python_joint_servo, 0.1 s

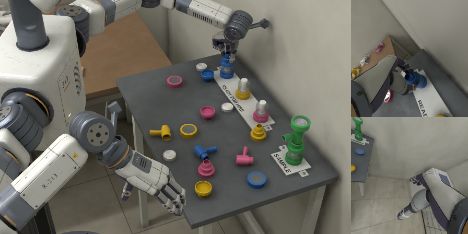R joints 117 88 -85 135 86 -86 47, 400 -330 319, 0 0 -100, 100 0 0, 96, tips 15 -12 123, 21 106 124, 4 106 125, -13 107 122, -28 104 102. L joints 82 63 -95 80 62 -103 133, 513 548 88, 0 0 -100, 44 -90 0, 32, tips 15 -21 124, 24 -67 126, 6 -68 126, -10 -41 66, -21 -39 60. Torso joints 735. Base. Camera 561 -1046 1186, -11 74 -66, 99 14 -1
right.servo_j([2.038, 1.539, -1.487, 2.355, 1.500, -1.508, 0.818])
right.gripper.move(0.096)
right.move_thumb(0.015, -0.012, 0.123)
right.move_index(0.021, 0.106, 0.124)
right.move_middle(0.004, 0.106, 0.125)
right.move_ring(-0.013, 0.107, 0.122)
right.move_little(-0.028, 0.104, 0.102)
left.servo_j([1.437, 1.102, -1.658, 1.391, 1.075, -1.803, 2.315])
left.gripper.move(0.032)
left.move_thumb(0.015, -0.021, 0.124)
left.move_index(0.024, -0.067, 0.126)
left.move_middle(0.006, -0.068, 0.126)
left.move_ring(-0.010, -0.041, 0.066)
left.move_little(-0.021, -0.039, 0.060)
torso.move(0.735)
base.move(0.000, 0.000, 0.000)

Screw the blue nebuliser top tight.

right.servo_j([2.039, 1.541, -1.486, 2.356, 1.501, -1.509, 0.818])
left.servo_j([1.441, 1.179, -1.671, 1.525, 0.980, -1.694, 2.136])
left.gripper.move(0.015)
left.move_thumb(0.016, -0.037, 0.122)
left.move_index(0.023, -0.063, 0.124)
left.move_middle(0.006, -0.061, 0.124)
left.move_ring(-0.010, -0.041, 0.064)
left.move_little(-0.021, -0.039, 0.058)
